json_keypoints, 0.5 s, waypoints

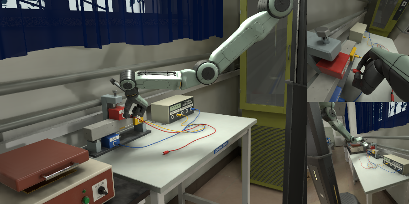R 717 -210 995, 32 -25 -91, -77 -63 -10, 1, tips 23 40 129, 25 67 131, 8 54 76, -14 52 68. Base. Camera 822 1206 1387, -15 -96 -22, -98 17 -6
{"arm": {"points": [678.5, -180.4, 1105.0, 725.2, -203.4, 996.4, 708.9, -216.6, 994.2], "thumb": [22.6, 40.3, 128.7], "index": [24.9, 67.0, 131.0], "middle": [8.3, 54.1, 75.5], "ring": [-14.3, 52.2, 67.6]}, "base": [0.0, 0.0, 0.000]}

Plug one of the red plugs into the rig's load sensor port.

{"arm": {"points": [691.2, -192.8, 1105.3, 738.0, -217.0, 997.1, 722.5, -229.6, 995.0], "thumb": [24.0, 44.9, 127.0], "index": [25.6, 61.2, 128.4], "middle": [8.4, 53.3, 76.2]}}
